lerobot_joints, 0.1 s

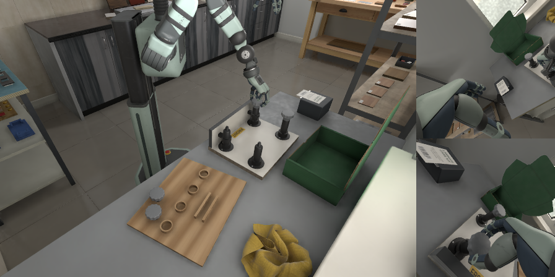R joints 149 1 13 121 28 -6 36, 481 -214 132, -10 8 -99, 81 -57 -13, 42, tips 13 11 105, 20 65 105, 6 65 105, -8 36 47. L joints 159 15 57 86 53 -39 -33, 491 44 422, 0 1 -100, -91 41 1, 81, tips 13 10 103, 18 -89 104, 3 -89 105, -11 -90 102. Torso joints 724. Base. Camera 358 -1107 669, -7 76 -65, 100 9 0
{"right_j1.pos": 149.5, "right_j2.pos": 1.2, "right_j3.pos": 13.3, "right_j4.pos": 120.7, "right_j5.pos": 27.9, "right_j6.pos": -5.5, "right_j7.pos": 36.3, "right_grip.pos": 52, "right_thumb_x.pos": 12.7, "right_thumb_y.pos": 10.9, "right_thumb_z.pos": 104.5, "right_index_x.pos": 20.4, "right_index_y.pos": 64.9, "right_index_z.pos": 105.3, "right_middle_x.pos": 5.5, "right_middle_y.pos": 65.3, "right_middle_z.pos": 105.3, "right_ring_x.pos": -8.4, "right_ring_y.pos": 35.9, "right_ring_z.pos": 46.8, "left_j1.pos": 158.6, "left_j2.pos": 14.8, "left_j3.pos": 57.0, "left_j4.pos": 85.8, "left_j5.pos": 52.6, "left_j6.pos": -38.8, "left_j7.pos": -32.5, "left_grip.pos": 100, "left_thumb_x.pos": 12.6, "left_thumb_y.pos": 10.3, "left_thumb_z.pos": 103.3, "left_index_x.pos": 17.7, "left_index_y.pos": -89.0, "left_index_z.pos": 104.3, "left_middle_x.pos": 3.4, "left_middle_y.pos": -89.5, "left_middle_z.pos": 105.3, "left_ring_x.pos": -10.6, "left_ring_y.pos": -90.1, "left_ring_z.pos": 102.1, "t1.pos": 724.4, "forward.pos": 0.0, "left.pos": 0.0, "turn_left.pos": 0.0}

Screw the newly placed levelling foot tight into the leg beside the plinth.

{"right_j1.pos": 145.3, "right_j2.pos": -4.1, "right_j3.pos": 16.8, "right_j4.pos": 113.3, "right_j5.pos": 38.0, "right_j6.pos": -21.0, "right_j7.pos": 62.1, "right_grip.pos": 33, "right_thumb_x.pos": 15.4, "right_thumb_y.pos": 43.4, "right_thumb_z.pos": 95.5, "right_index_x.pos": 18.2, "right_index_y.pos": 46.7, "right_index_z.pos": 100.9, "right_middle_x.pos": 5.0, "right_middle_y.pos": 47.4, "right_middle_z.pos": 99.5, "right_ring_x.pos": -8.4, "right_ring_y.pos": 35.8, "right_ring_z.pos": 47.0, "left_j1.pos": 158.5, "left_j2.pos": 14.8, "left_j3.pos": 57.0, "left_j4.pos": 85.8, "left_j5.pos": 52.6, "left_j6.pos": -38.8, "left_j7.pos": -32.5, "left_grip.pos": 100, "left_thumb_x.pos": 12.6, "left_thumb_y.pos": 10.3, "left_thumb_z.pos": 103.3, "left_index_x.pos": 17.7, "left_index_y.pos": -89.0, "left_index_z.pos": 104.3, "left_middle_x.pos": 3.4, "left_middle_y.pos": -89.5, "left_middle_z.pos": 105.3, "left_ring_x.pos": -10.6, "left_ring_y.pos": -90.1, "left_ring_z.pos": 102.1, "t1.pos": 724.4, "forward.pos": -0.1, "left.pos": 0.0, "turn_left.pos": 0.0}
